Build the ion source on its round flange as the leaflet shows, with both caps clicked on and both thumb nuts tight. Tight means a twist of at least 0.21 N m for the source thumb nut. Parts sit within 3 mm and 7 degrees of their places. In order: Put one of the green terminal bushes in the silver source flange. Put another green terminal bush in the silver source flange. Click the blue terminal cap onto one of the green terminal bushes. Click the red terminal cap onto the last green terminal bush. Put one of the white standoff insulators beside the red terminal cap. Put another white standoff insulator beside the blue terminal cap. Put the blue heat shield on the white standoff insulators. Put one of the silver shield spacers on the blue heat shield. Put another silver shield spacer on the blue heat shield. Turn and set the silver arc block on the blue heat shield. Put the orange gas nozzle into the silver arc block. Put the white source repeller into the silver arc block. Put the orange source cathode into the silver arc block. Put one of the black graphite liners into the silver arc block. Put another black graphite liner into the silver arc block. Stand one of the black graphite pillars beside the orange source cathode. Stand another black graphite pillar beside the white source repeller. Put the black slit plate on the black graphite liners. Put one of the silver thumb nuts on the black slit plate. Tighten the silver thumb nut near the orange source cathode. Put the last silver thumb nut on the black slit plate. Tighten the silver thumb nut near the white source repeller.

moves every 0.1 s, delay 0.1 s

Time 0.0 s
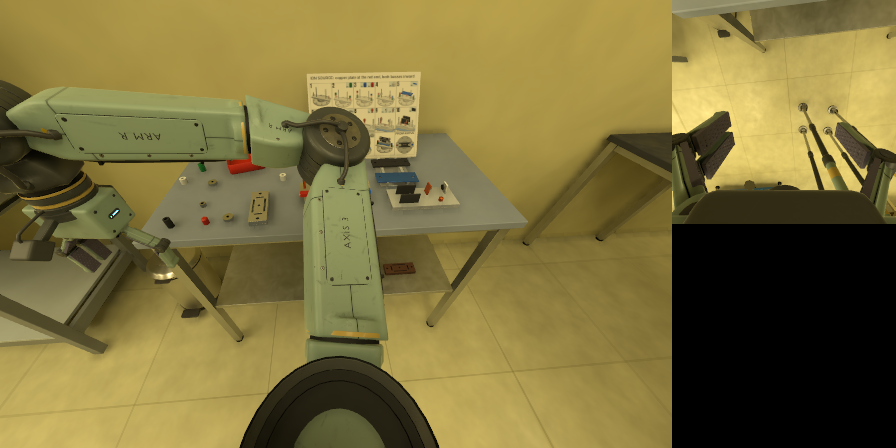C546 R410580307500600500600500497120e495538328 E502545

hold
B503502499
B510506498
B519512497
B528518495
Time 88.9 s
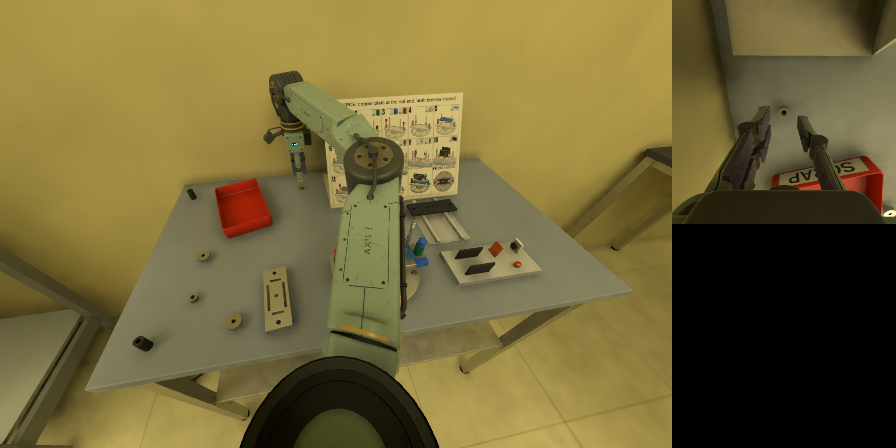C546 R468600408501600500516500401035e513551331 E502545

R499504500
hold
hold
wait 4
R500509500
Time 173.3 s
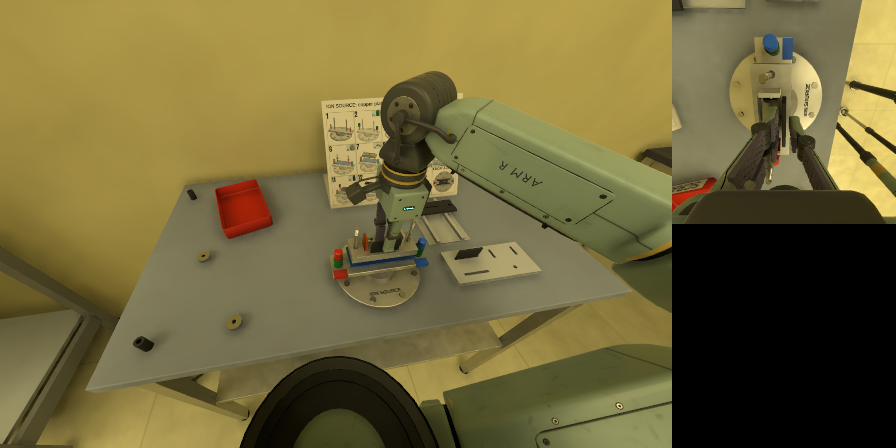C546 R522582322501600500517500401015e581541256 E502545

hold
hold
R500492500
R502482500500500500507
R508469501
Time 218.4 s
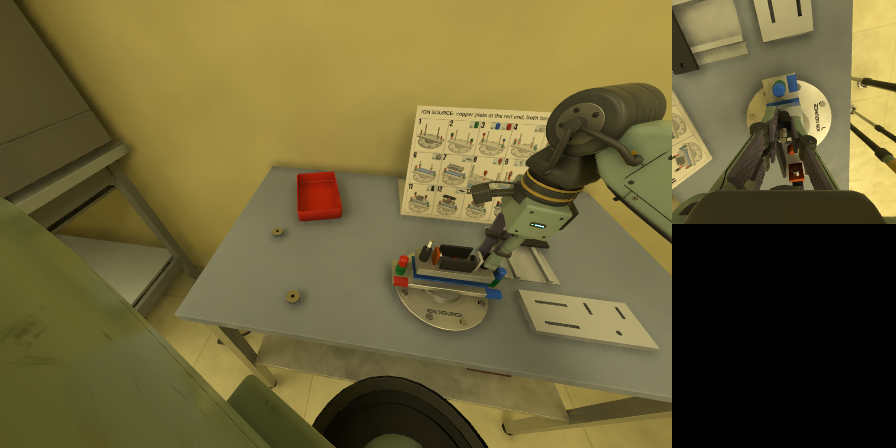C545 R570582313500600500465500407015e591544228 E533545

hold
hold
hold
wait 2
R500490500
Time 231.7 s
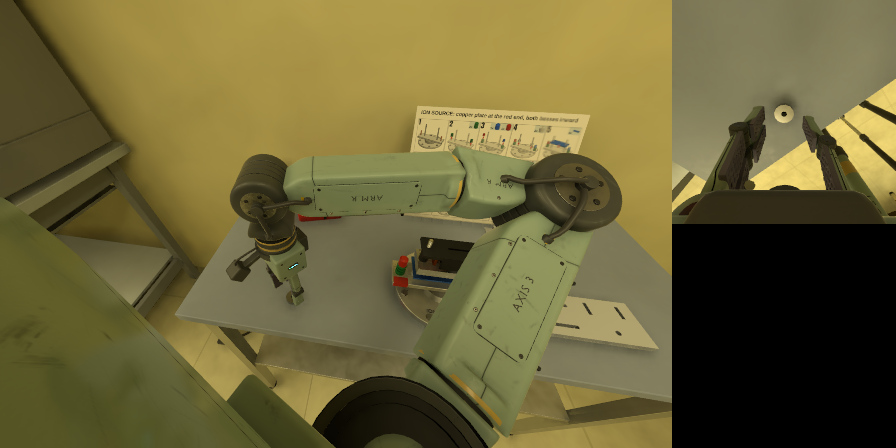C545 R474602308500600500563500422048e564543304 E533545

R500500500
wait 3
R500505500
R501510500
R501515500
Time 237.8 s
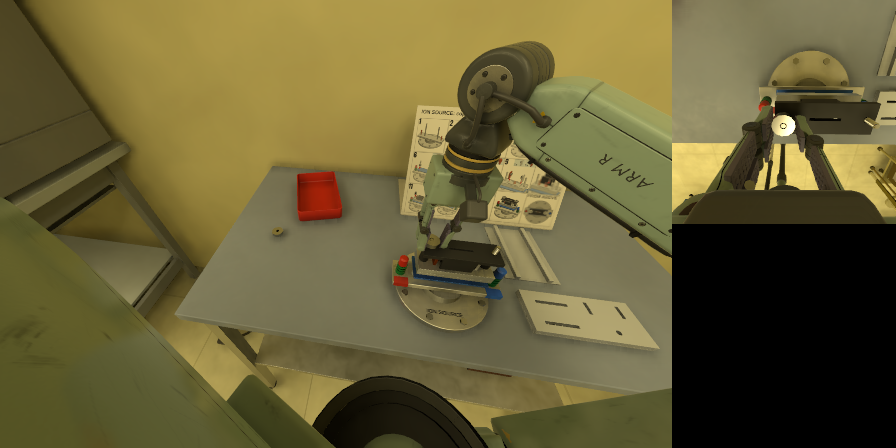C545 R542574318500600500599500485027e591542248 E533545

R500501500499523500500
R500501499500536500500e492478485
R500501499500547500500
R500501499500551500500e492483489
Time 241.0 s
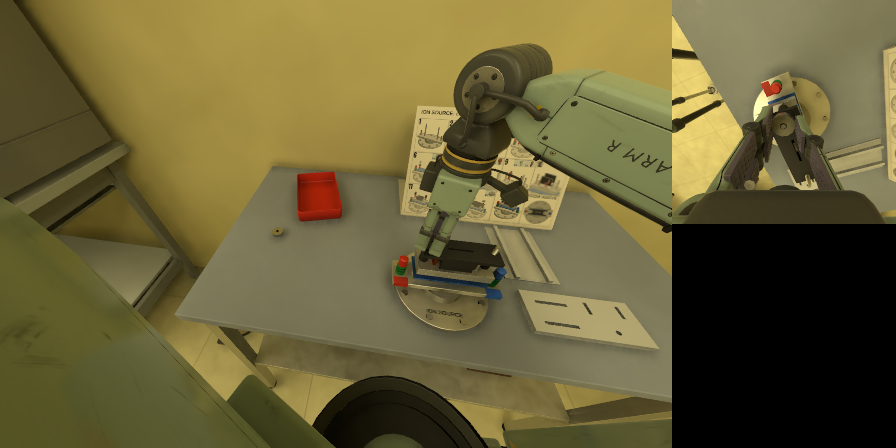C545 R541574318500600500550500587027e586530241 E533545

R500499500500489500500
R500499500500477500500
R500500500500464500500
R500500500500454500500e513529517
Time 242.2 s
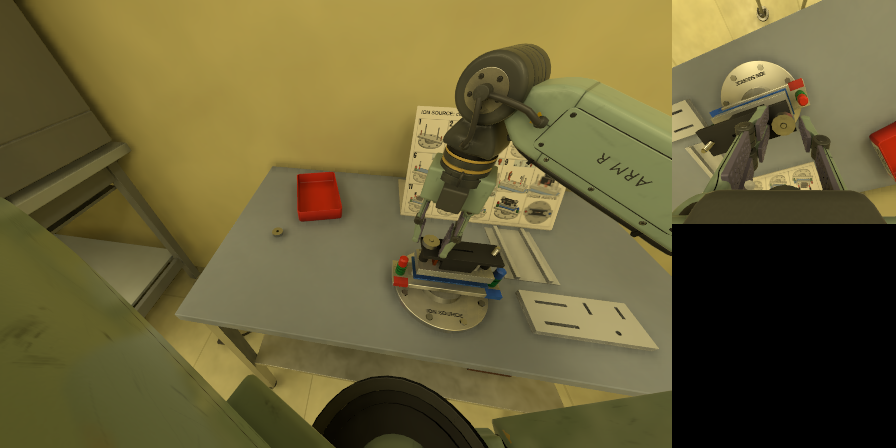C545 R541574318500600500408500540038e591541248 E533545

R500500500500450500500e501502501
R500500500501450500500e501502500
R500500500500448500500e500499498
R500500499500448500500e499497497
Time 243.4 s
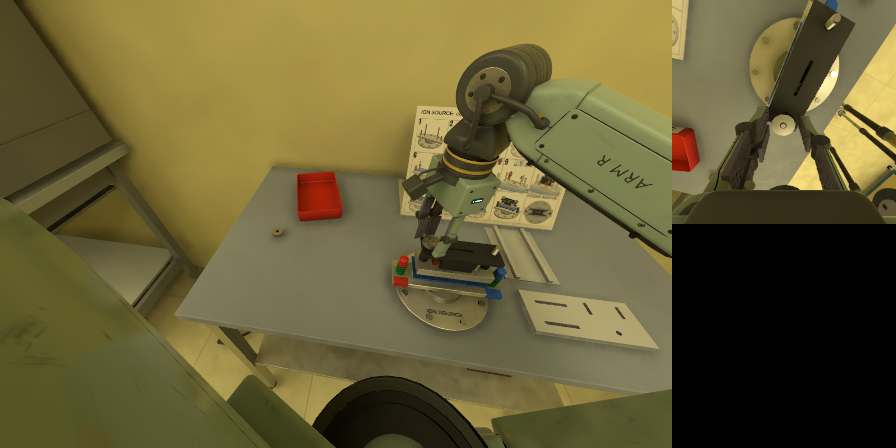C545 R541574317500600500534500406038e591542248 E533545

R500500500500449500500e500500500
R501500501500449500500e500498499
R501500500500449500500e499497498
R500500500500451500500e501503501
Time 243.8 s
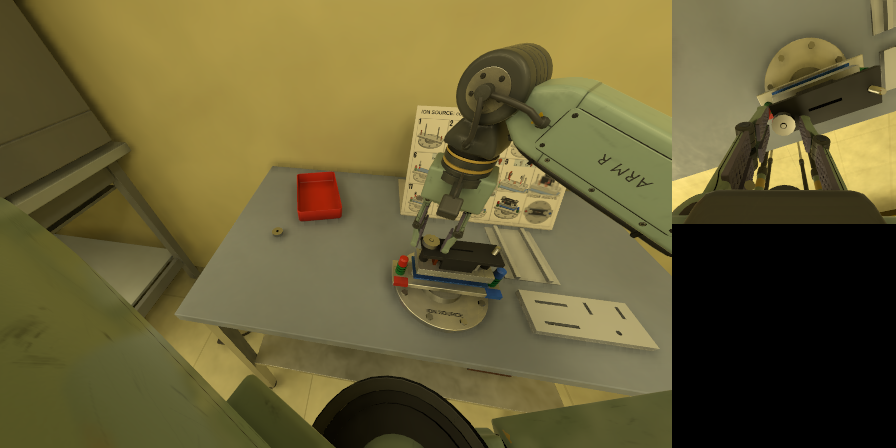C545 R542574318500600500591500458038e591542247 E533545

R500500500500459500500
R500500501500471500500
R500500501500485500500
R500500500500495500500
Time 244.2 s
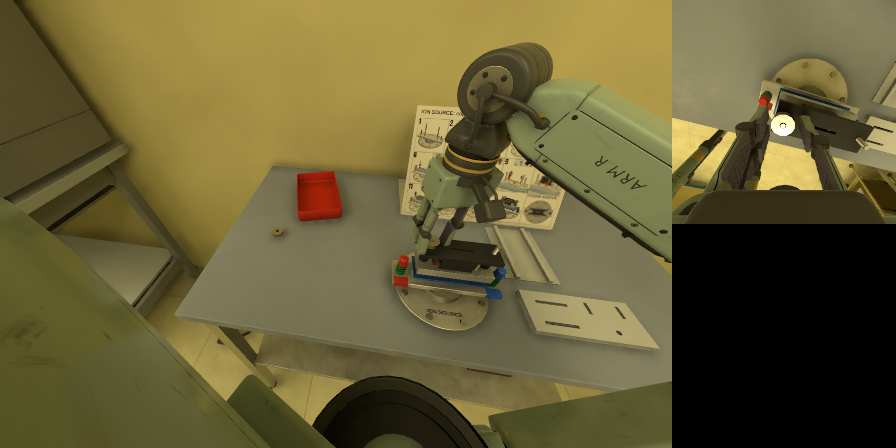C545 R542574318500600500599500517038e592545250 E533545

hold
hold
R499500500500501500485
hold
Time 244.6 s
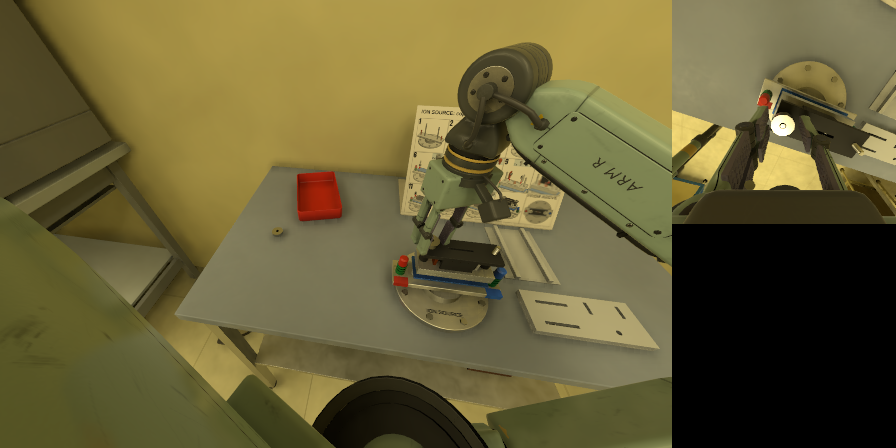C545 R542574318500600500598500522038e592546251 E533545

hold
hold
hold
hold
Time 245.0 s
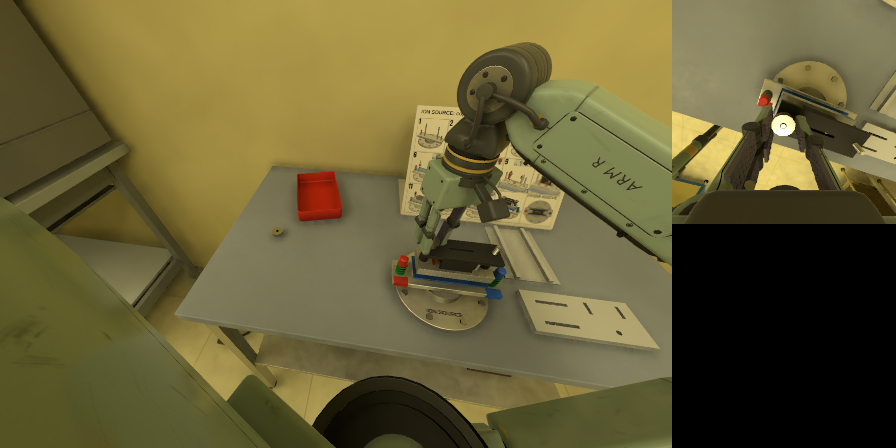C545 R542574318500600500598500521028e592546251 E533545

R500500500500501500495
R500500500500510500500e498491493
R500500499500522500500
R500500499500536500500
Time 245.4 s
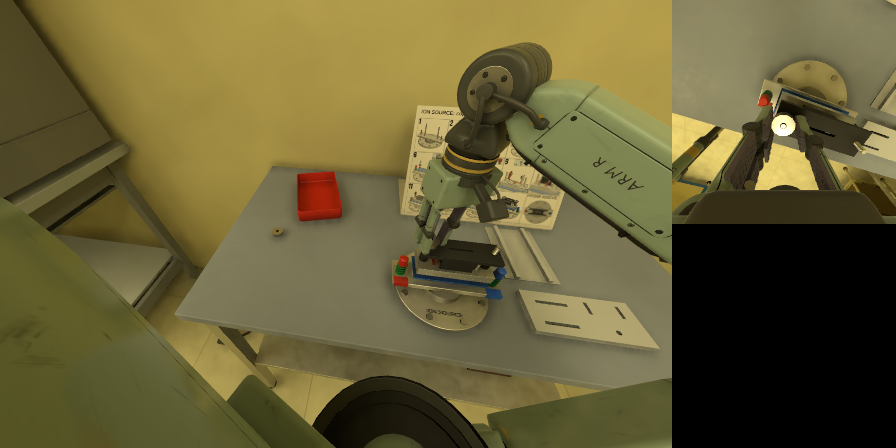C545 R542574318500600500599500515027e592545250 E533545

R500500499500546500500
R500500499500550500500e487470482
R500500500499551500500e491481489
R500500500499552500500e497495498
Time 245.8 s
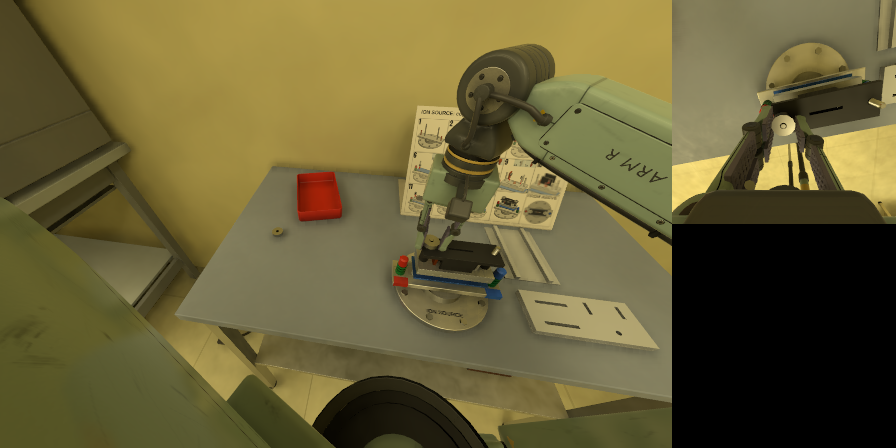C545 R542574318500600500588500453027e588534243 E533545

R500500500500552500500e499499500
R499500500500550500500e499498499
R499500500500551500500e500500501
R499500500499552500500e501501502
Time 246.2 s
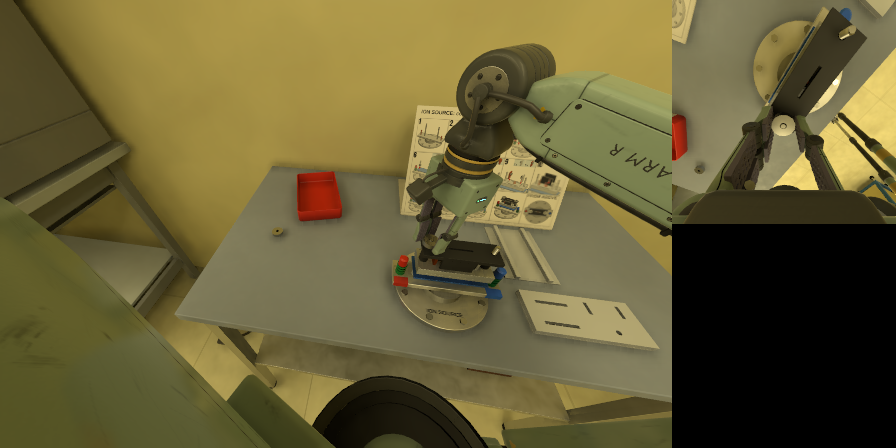C545 R541574317500600500530500405027e587532242 E533545

R500500500499551500500e500499501
R500500500500552500500e499498500
R499500500500552500500e500501501
R500500500500552500500e501502502
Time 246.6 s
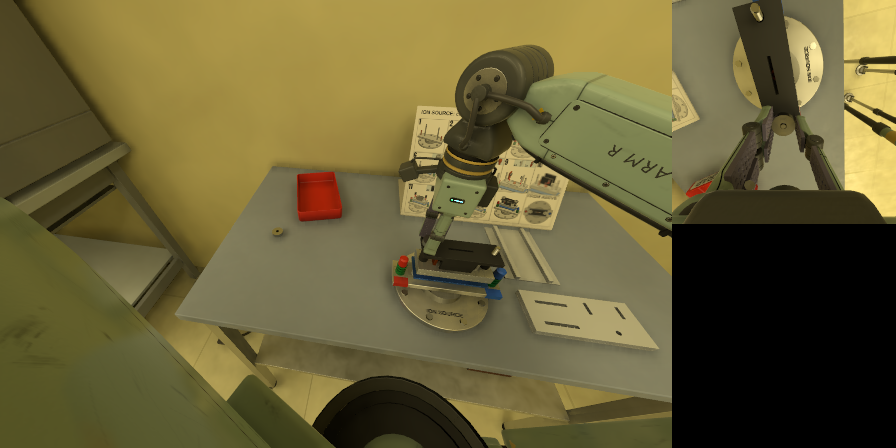C545 R541575317500600500455500411027e587533242 E533545

R500500500500552500500e500500500
R500500500500552500500e499498499
R500500501500550501500e500501501
R500500501500551501500e501502502
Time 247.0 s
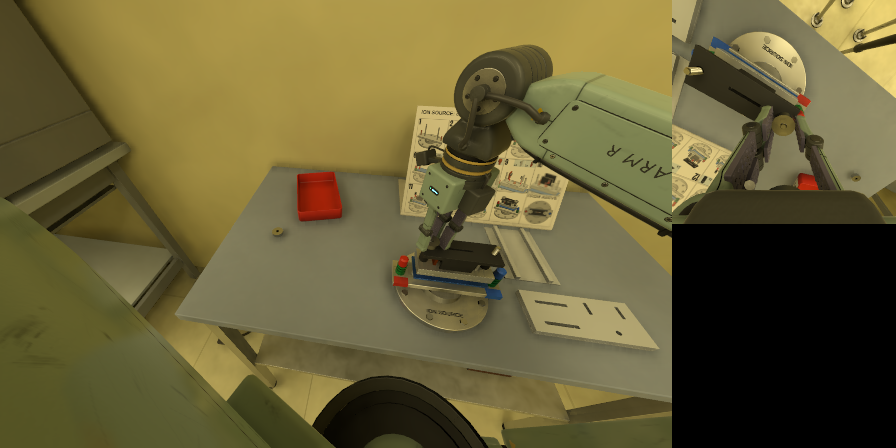C545 R541574317500600500405500468027e587532242 E533545

R500500501500552500500e500499500
R500500500500551500500e499498499
R500500500500552500500e500501501
R500500500499552500500e501502502
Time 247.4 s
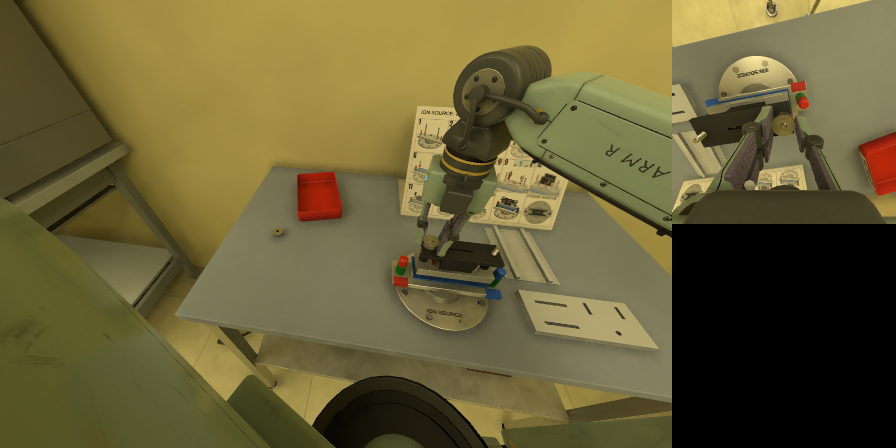C545 R541575318500600500410500543027e587532242 E533545

R501500500500552501500e500501500
R501500500500551500500e499499499
R500500500500551500500e500500501
R500500500500551500500e501502501
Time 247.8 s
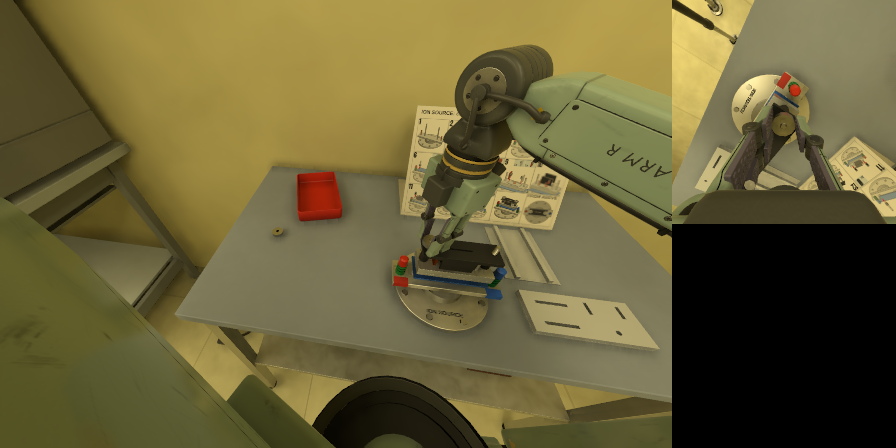C545 R541574318500600500467500594027e587532242 E533545

R501500500500550500500e498496498
R501500500500541500500
R500500500500529500500
R500500500500516500500
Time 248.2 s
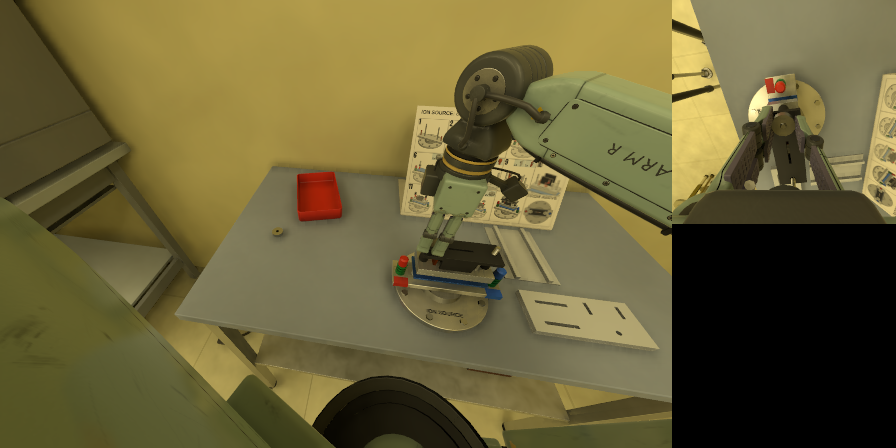C545 R541575318500600500536500593027e586530241 E533545

hold
hold
R500500500500500500511
hold
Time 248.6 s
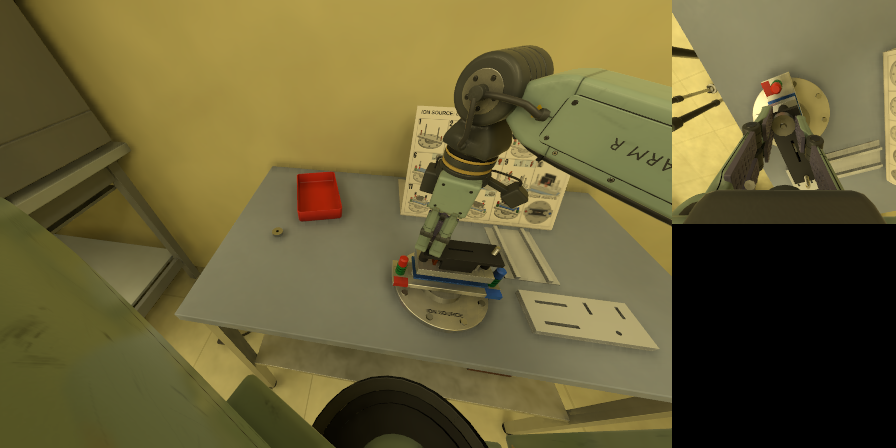C545 R541575318500600500548500588027e584528239 E533545

hold
hold
R500500500500498500500
R500500500500489500500
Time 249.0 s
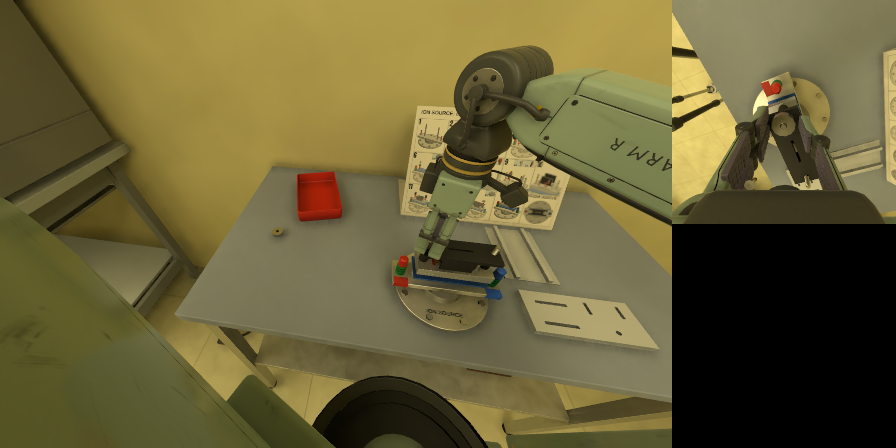C545 R541575318500600500549500587038e584528239 E533545

R500500500500478500500e509516509
R500500500500464500500
R500500500500454500500
R500500500500451500500
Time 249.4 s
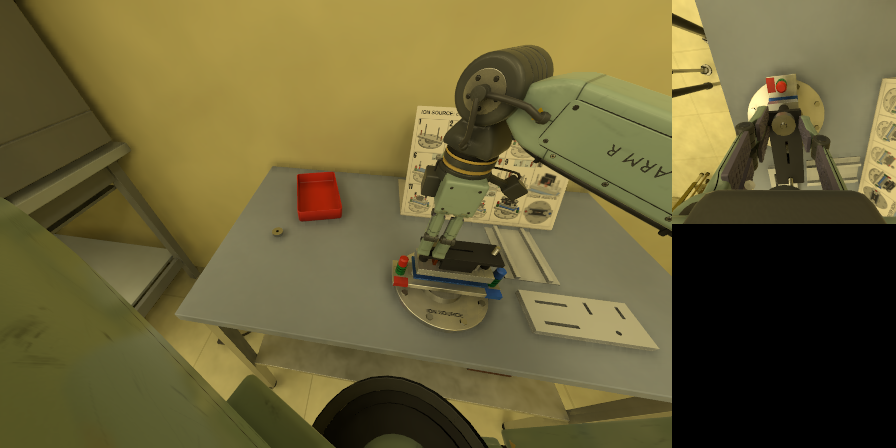C545 R541575318500600500517500598038e588534243 E533545

R500501500500449500500e507518511
R499501500500448500500e501504504
R499500500500449499500e501503504
R500499500500450499500e501502503
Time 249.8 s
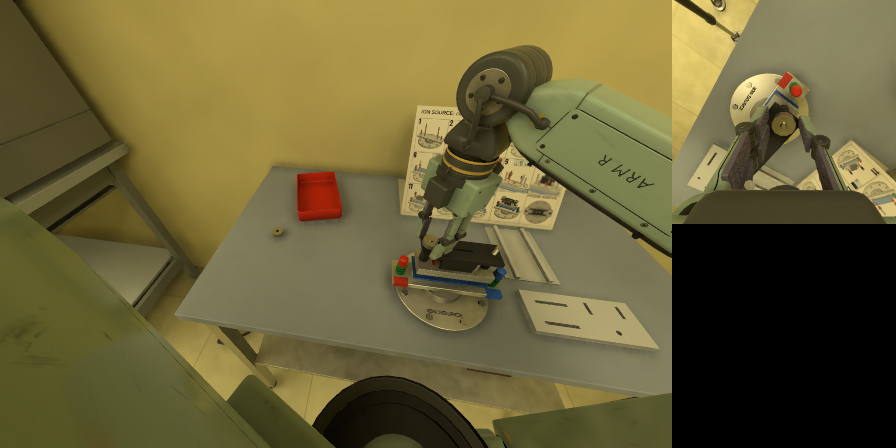C545 R541575318500600500444500583038e591541247 E533545

R500500500500450500500e500499499
R500500499500450500500e500500499
R500500499500449500500e500501500
R500500500500450500500e499497498
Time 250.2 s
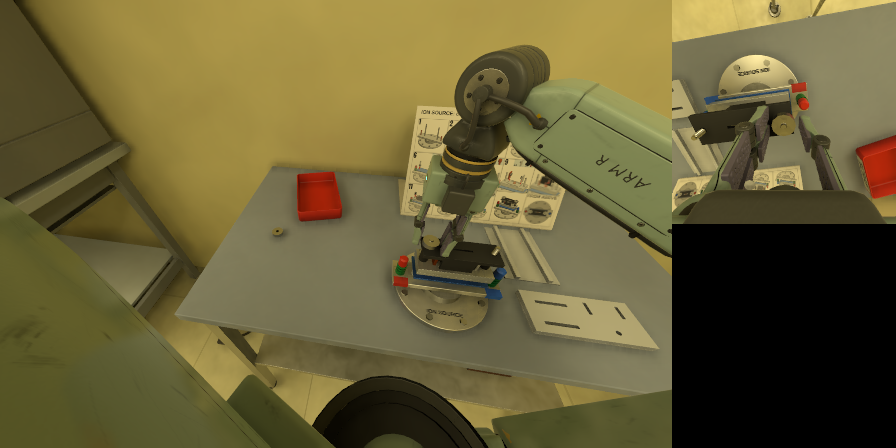C545 R541574318500600500402500521038e591542248 E533545

R500500500500448500500e499496497
R500500500500449500500e501502501
R500500500500449500500e502504501
R500500500500449500500e501501499
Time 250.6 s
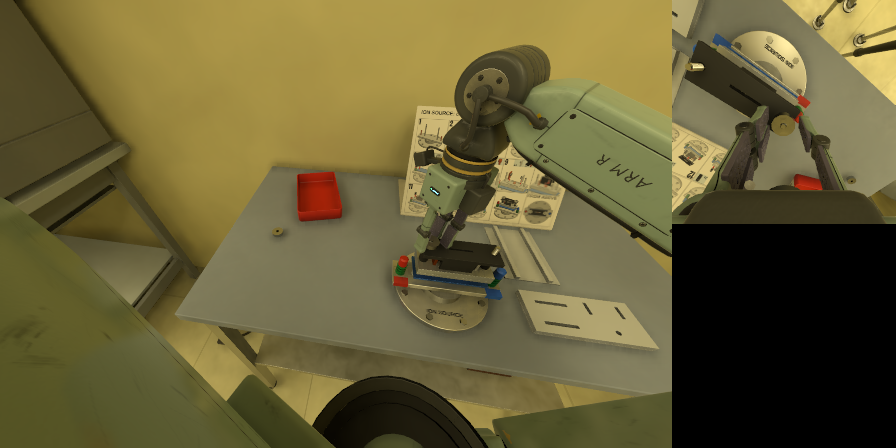C545 R541575317500600500415500447038e591541248 E533545

R500500500500449500500e500500499
R500500500500450500500e501501498
R501500500500450500500e500499498
R501500500500448500500e499496497
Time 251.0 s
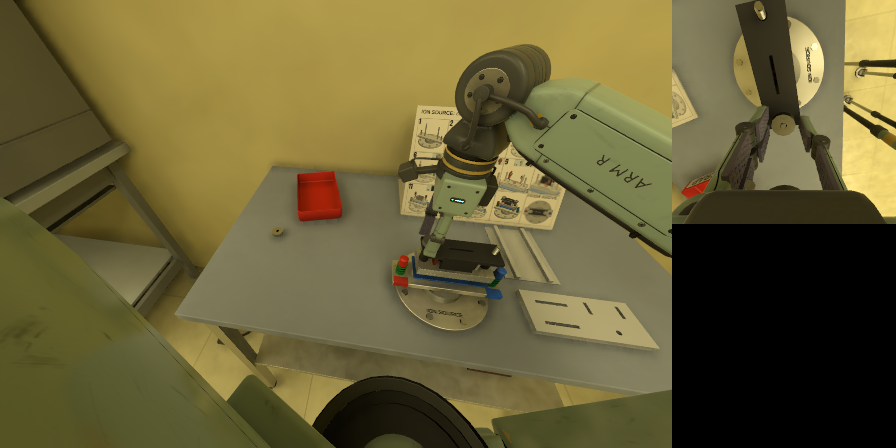C545 R541574317500600500476500403038e591542248 E533545

R500500500500449500500e500499499
R500500500500449500500e501502501
R500500500500449500500e501502501
R500500500500449500500e501502501
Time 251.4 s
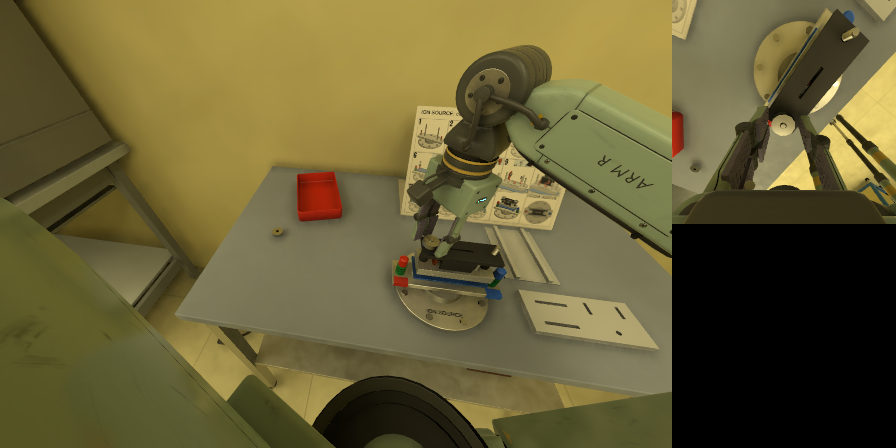C545 R542575317500600500551500414038e591542247 E533545

R500500500500449500500e500501501
R500500501500449500500e499498499
R500500501500452500500e501503502
R500500500500459500500e501501500
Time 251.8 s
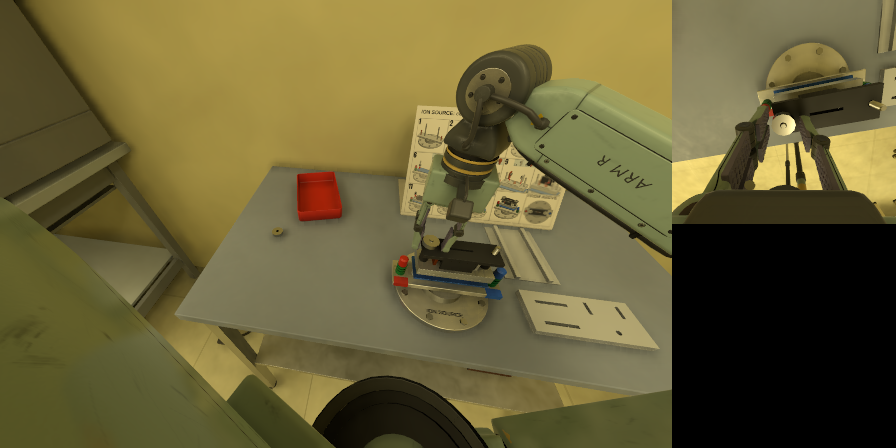C545 R541574318500600500596500473038e591542248 E533545

R500500500500471500500e500499499
R500500500500485500500
R500500500500495500500
hold
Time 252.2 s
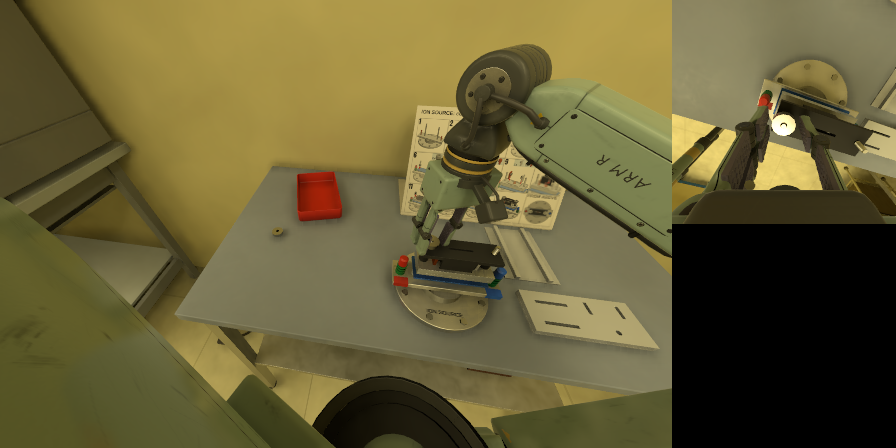C545 R542574318500600500598500519038e591542248 E533545

hold
R500500500500501500485
hold
hold
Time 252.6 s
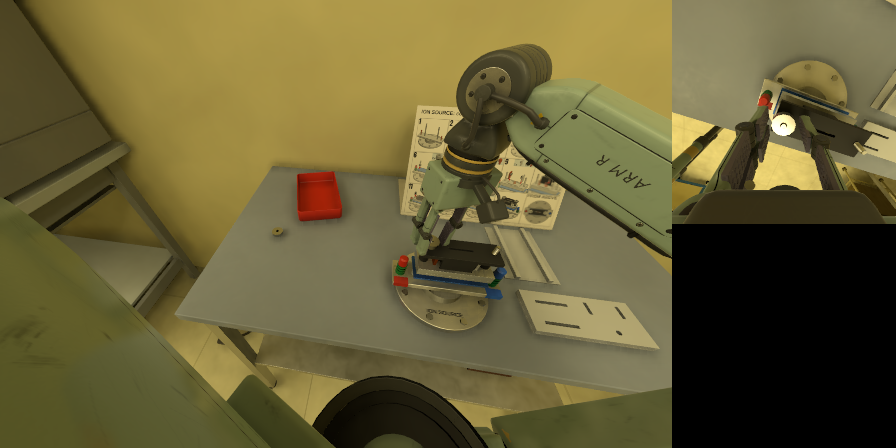C545 R542574318500600500598500519037e591543248 E533545

hold
hold
hold
R500500500500501500495
R500500500500510500500
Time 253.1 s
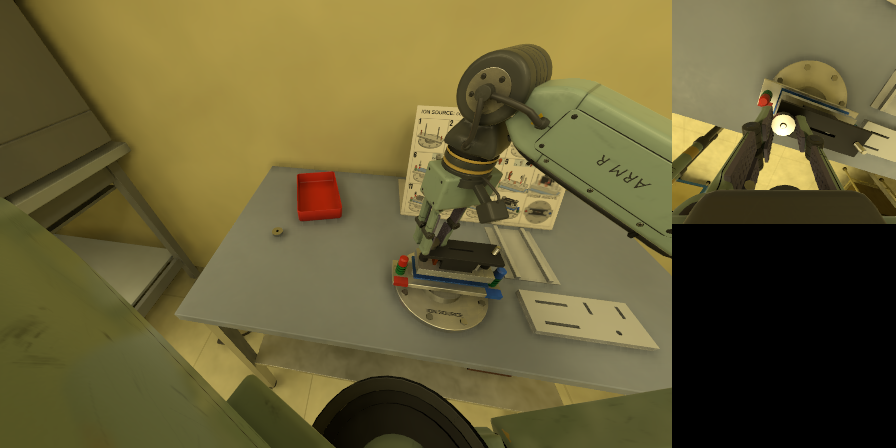C545 R542574318500600500598500519027e591542248 E533545

R500500500500522500500
R500500500500536500500e491477486
R500500500500547500500
R500500500500551500500e492483489
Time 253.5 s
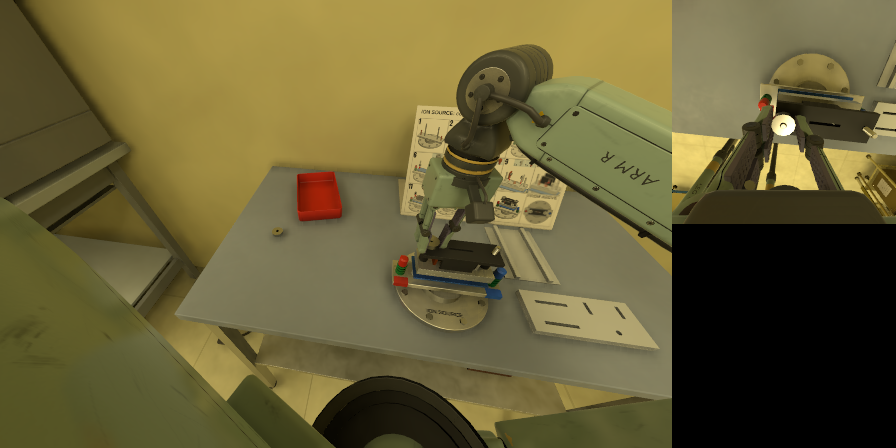C545 R542574318500600500599500487027e589537245 E533545

R500500500500551500500e498496497
R500500500500551500500e499498500
R500500500500552500500e499498500
R500500500499551500500e500501501
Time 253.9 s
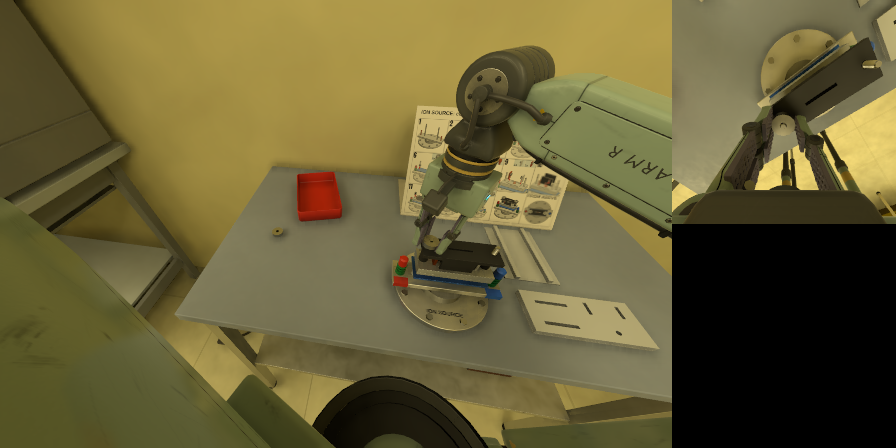C545 R541575317500600500562500422027e587533242 E533545

R500500500499551500500e500501502
R500500500500551500500e499499501
R500500500500551500500e499498500
R500500500499552500500e500500502
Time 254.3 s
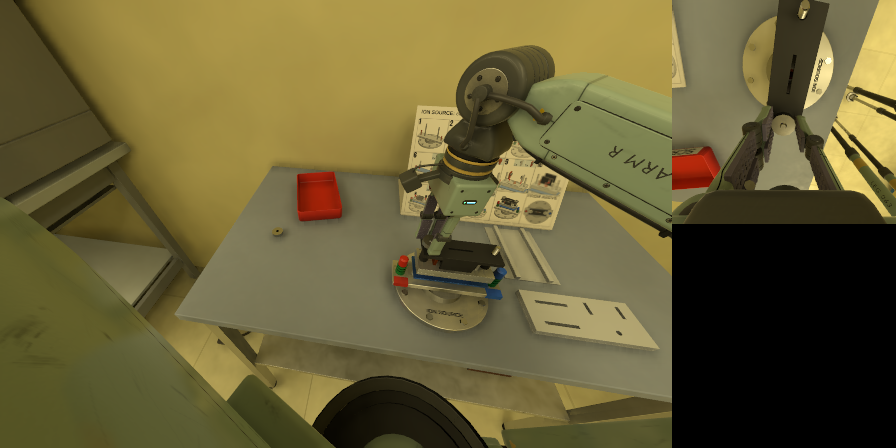C545 R541575317500600500490500400027e587533242 E533545

R500500500499551500500e501501502
R500500500499552500500e500500501
R500500500500551500500e499499500
R500500500500551500500e500501501
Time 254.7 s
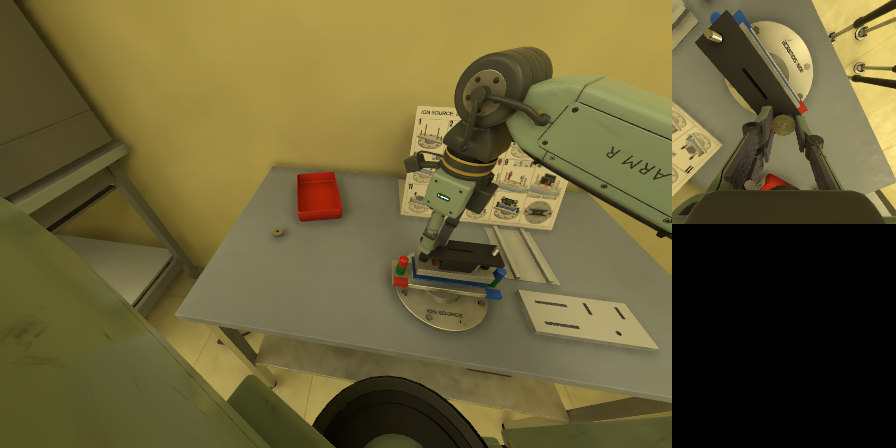C545 R541575317500600500423500436027e587533242 E533545

R500500500500551500500e501502501
R500500500500552500500e499499500
R500500500499552500500e499497499
R500500500499551500500e501501502
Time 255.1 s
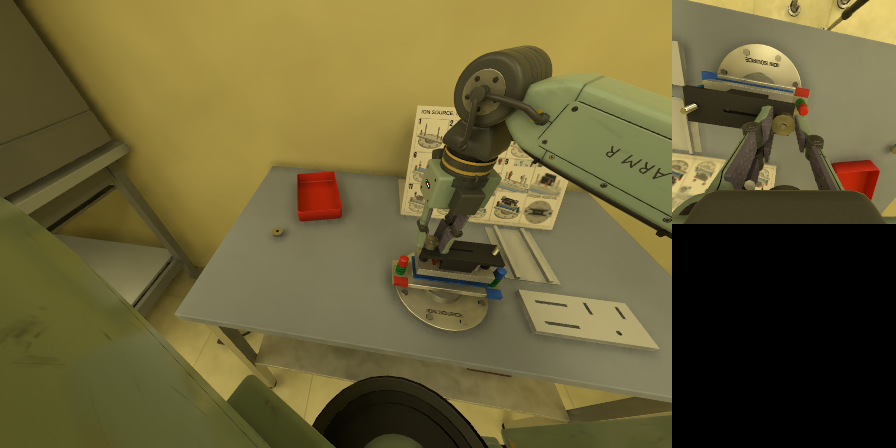C545 R541575318500600500400500509027e587533242 E533545

R500500500500550500500e502503501
R500500500500551500500e500500499
R500500500500552500500e499498498
R500500500500551501500e501502500
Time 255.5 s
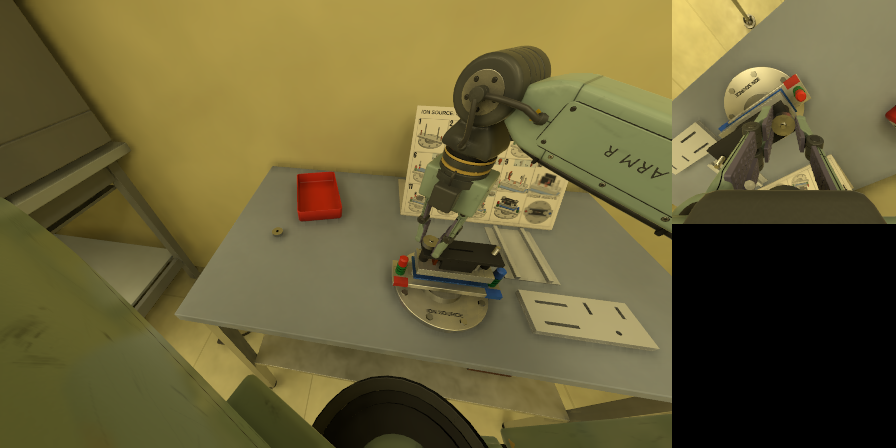C545 R541575318500600500435500576027e587533242 E533545

R500500500500551501500e501502501
R500500500500552500500e500500500
R500500500500549500500e500499499
R500500500500540500500
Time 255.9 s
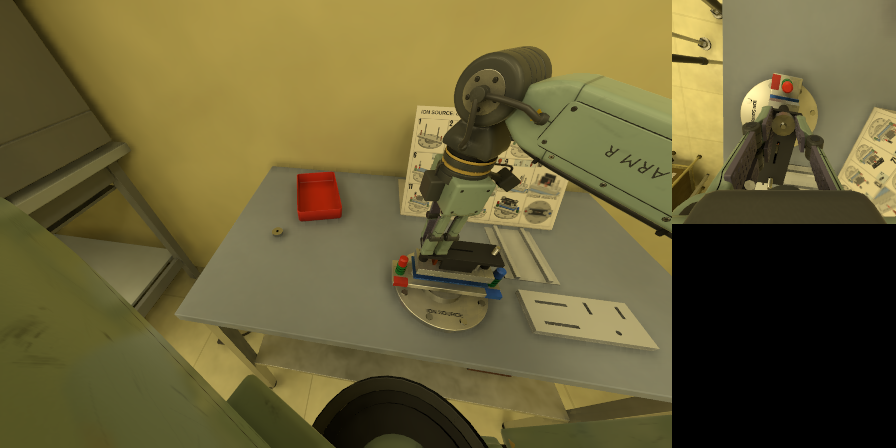C545 R541575318500600500506500600027e587533242 E533545

R500500500500529500500e494489494
R500500500500516500500
hold
hold
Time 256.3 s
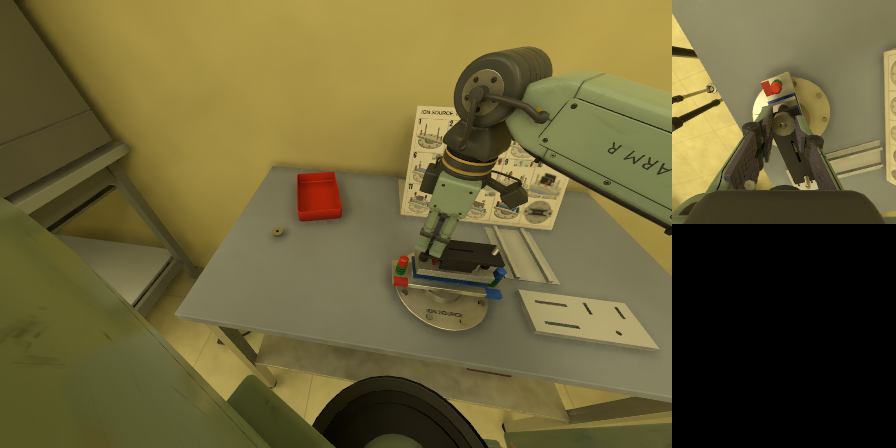C545 R542575318500600500549500587027e586530240 E533545

R500500500500500500511
hold
hold
hold
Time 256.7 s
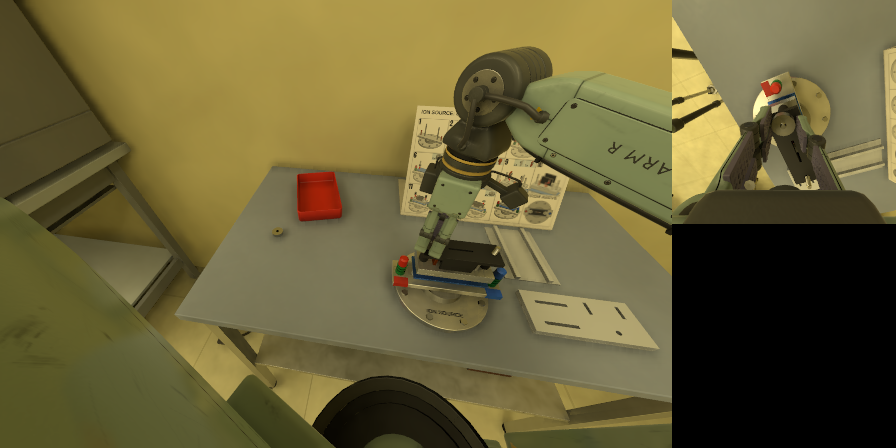C545 R542575318500600500550500587034e586530240 E533545

R500500500500498500500
R500500500500489500500
R500500500500478500500
R500500500500465500500
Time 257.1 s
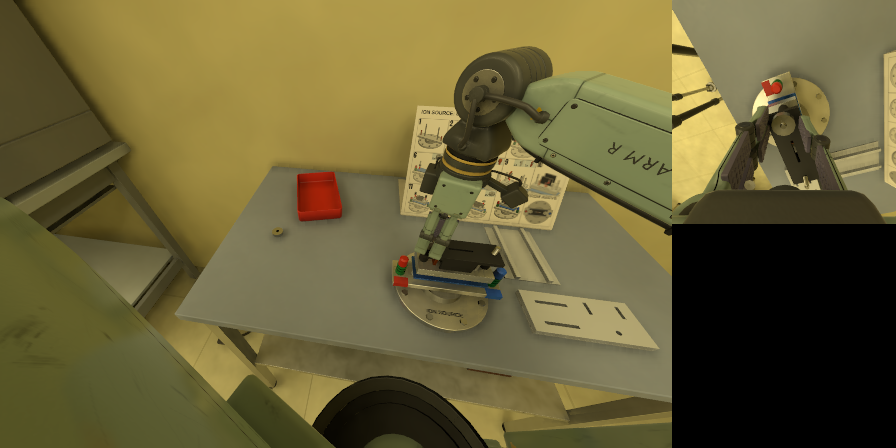C545 R542575318500600500544500590038e586531241 E533545

R500500500500454500500
R499500500500449500500
R499501500500449500500e506516511
R500500500500449500500e501502502
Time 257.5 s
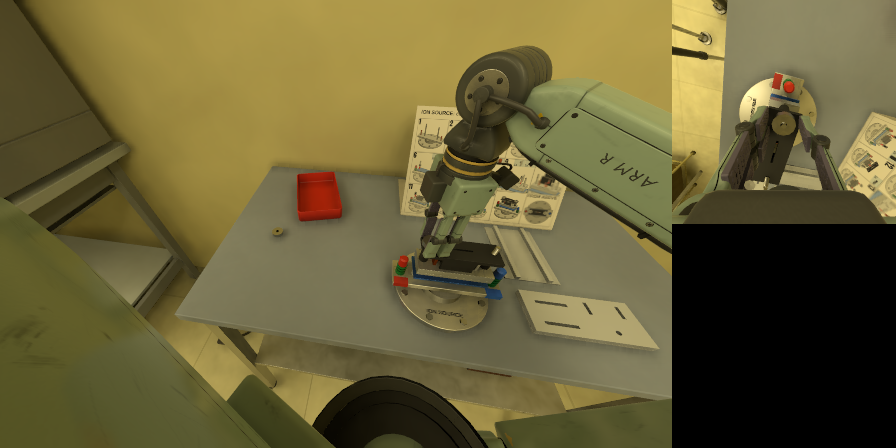C545 R541575318500600500481500598038e591541247 E533545

R500500500500450500500e499497498
R500500500500450500500e500502502
R500500500500448500500e501503502
R500500500501449500500e500499499
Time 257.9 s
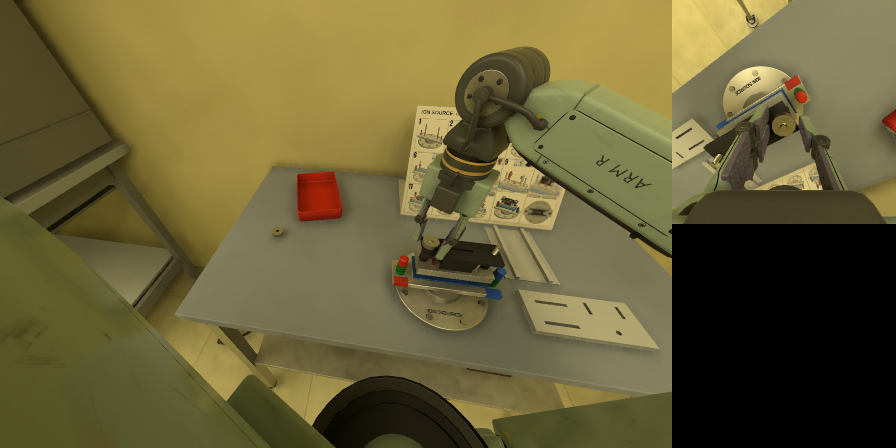C545 R541575318500600500418500557038e591542248 E533545

R499500499501448500500e500500499
R500500500500448500500e500500500
R500500500500449500500e499497499
R500500500500449500500e499496498
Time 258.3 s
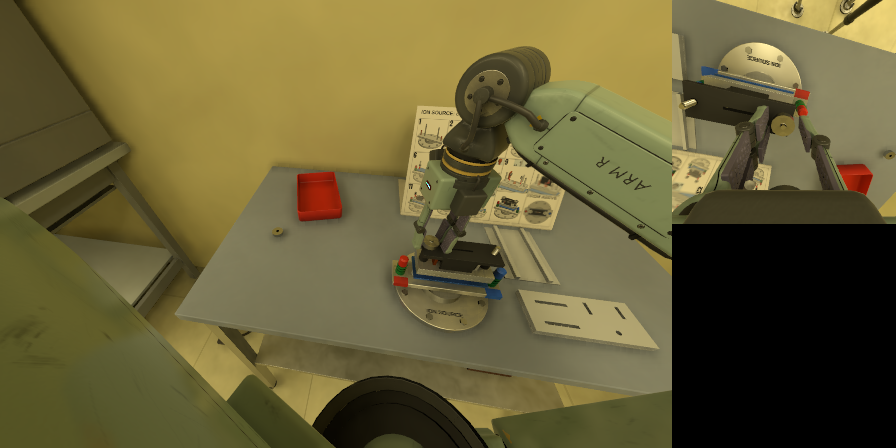C545 R541575318500600500401500483038e591542248 E533545

R500500499500449500500e500500499
R501500500501448500500e500502500
R500500500501449500500e501502500
R500500500500450500500e501502502
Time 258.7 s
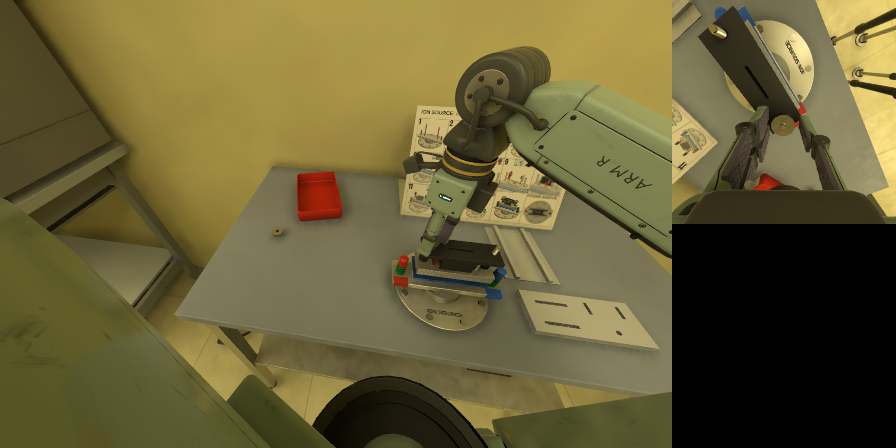C545 R541575317500600500442500418038e591542247 E533545

R500500500500448500500e500501501
R501500500500449500500e499498499
R501500500500449500500e499497498
R500500500500448500500e500499500
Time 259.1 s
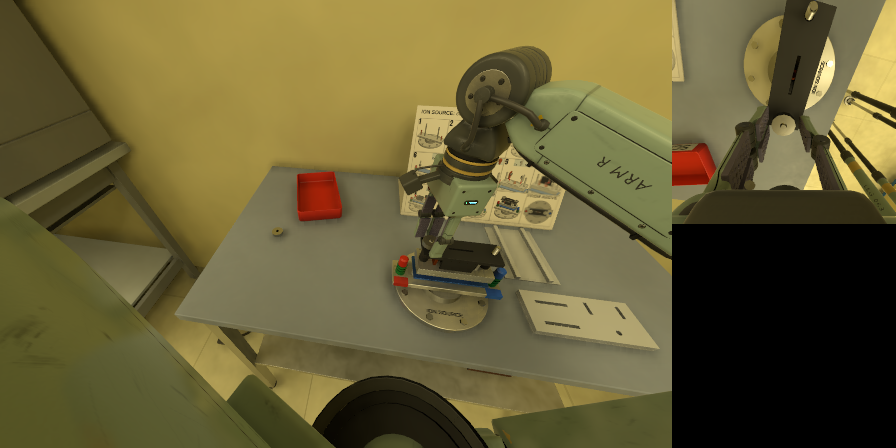C545 R541575317500600500515500401038e591542247 E533545

R500500500501448500500e500501500
R500500500501448500500e499498498
R500500500500450500500e500501502
R500500500500450500500e501503503
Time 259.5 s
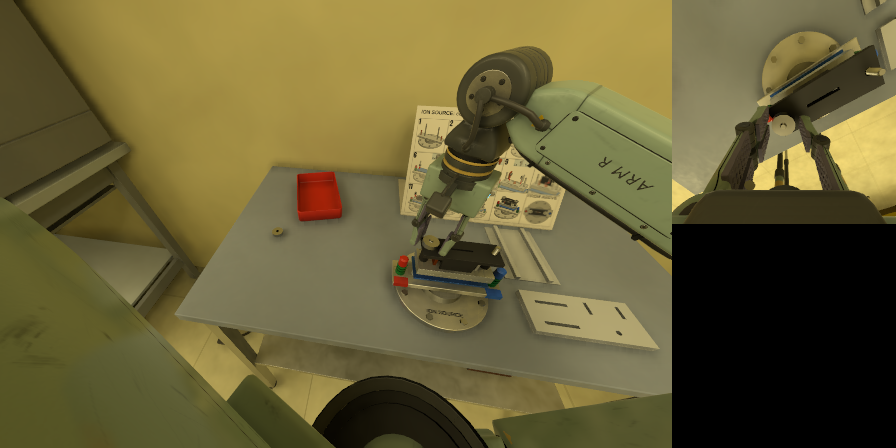C545 R541575317500600500581500441038e591541247 E533545

R500500501500451500500e500499500
R500500500500459499500e501501500
R500500500501470500500
R500500501500484500500
